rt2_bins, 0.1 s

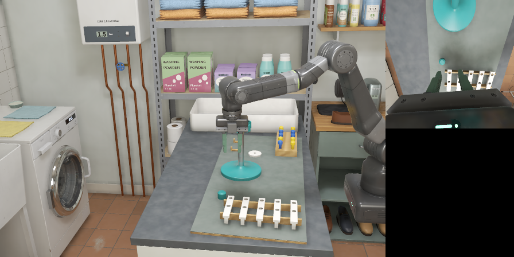R 630 170 203, 0 0 -100, -100 -6 0, 40. Base. Camera 544 1570 819, 15 -92 -36, -99 -14 -4

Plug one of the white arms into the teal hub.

0 129 145 117 129 128 123 162 128 128 128
